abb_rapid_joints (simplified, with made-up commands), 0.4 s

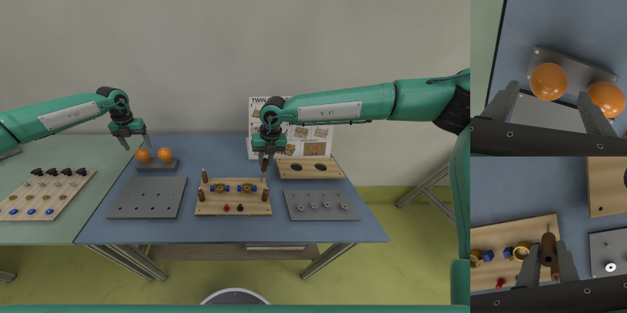R joints 112 30 -115 103 -74 73 -114, 567 -112 133, 0 0 -100, 1 -100 0, 21. L joints 102 53 -105 79 -82 86 -145, 668 419 130, 0 0 -100, 17 -99 0, 79. Torso joints 555. Base. Head 0 42. Camera 139 1 552, 74 0 -67, 0 -100 0
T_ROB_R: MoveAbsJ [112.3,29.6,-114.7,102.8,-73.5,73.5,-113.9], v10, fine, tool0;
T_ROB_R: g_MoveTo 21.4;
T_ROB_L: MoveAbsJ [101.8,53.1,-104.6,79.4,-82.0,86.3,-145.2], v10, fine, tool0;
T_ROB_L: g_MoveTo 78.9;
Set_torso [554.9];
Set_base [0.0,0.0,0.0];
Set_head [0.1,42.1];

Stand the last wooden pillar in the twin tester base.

T_ROB_R: MoveAbsJ [108.3,28.7,-117.5,103.0,-77.8,69.0,-112.4], v150, fine, tool0;
T_ROB_R: g_MoveTo 11.1;
T_ROB_L: MoveAbsJ [101.7,53.1,-104.6,79.5,-82.1,86.2,-145.2], v10, fine, tool0;
Set_torso [556.0];
Set_head [-0.1,42.1];
